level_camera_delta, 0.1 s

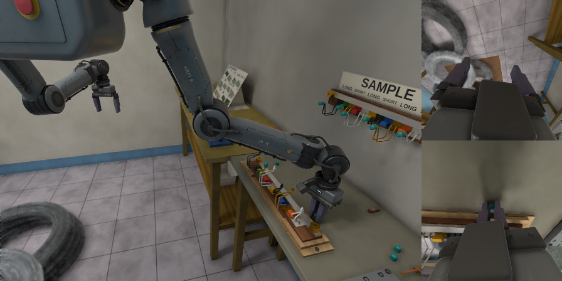R 346 546 531, 0 100 0, 48 0 -88, 15. L -525 385 1087, 0 100 0, 99 0 -15, 94. Base. Camera 1387, 0 46 89, 100 0 0

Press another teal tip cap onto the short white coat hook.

R496470498500500500485 L500500500 B500500500
